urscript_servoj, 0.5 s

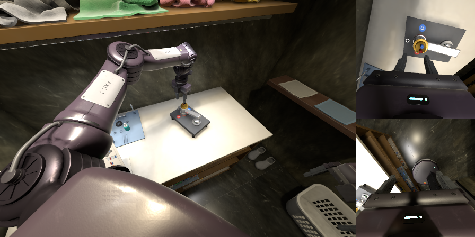R joints 157 67 -144 131 -84 23 -156, 356 -303 293, 0 0 -100, -87 -50 0, 110. L joints 101 25 -122 49 -75 26 -79, 637 294 190, 0 0 -100, -22 -97 0, 46. Torso joints 819. Base. Camera 125 34 686, 56 31 -77, 48 -88 0
servoj([2.7429, 1.1655, -2.5062, 2.2929, -1.4611, 0.4050, -2.7175]) # right
rq_move(0) # right
servoj([1.7673, 0.4325, -2.1364, 0.8487, -1.3136, 0.4492, -1.3728]) # left
rq_move(149) # left
set_torso([0.819])
set_base([0.000, 0.000, 0.0000])

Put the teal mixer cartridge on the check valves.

servoj([2.7403, 1.1628, -2.5063, 2.2901, -1.4590, 0.4047, -2.7182]) # right
servoj([1.8065, 0.8624, -2.0466, 1.2687, -1.3332, 0.2357, -1.0519]) # left
set_base([0.000, 0.000, 0.0002])
